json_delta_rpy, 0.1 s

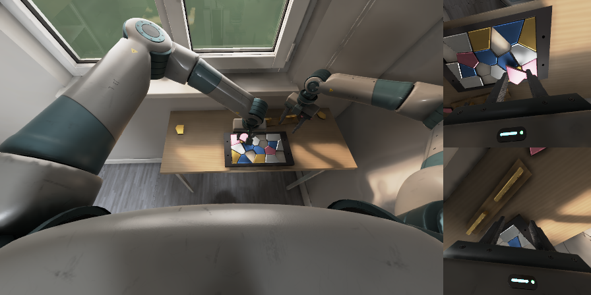R 567 -356 69, -4 5 -100, -73 -69 0, 69. L 507 -126 64, 22 -1 -98, 4 100 0, 50. Base. Camera 121 -4 695, 47 -1 -88, -2 -100 0

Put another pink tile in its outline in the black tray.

{"right": {"position": {"x": 9.3, "y": -13.9, "z": 0.6}, "rotation": {"roll": 1.0, "pitch": 0.1, "yaw": -9.9}}, "left": {"position": {"x": -18.8, "y": -6.7, "z": -1.9}, "rotation": {"roll": -0.4, "pitch": 0.1, "yaw": -5.0}, "grip": 0.32}}
